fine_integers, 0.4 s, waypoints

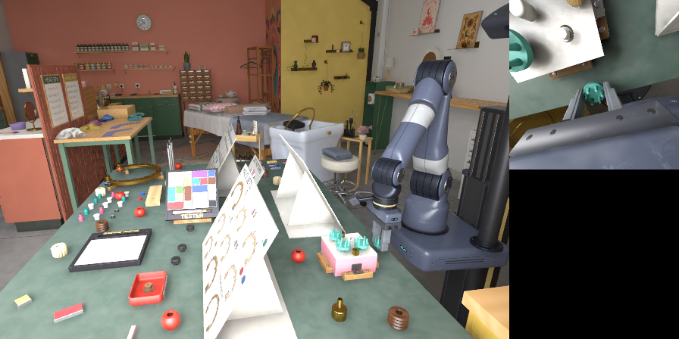R 319 198 34, 0 0 -100, 7 -100 0, 36. Base. Camera 736 997 547, -6 -95 -31, -100 7 -3
31882,19751,3409,31392,1116,-27,3634,0,0,0

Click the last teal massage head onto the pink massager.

33812,19893,10683,31391,1114,-44,0,2,0,0
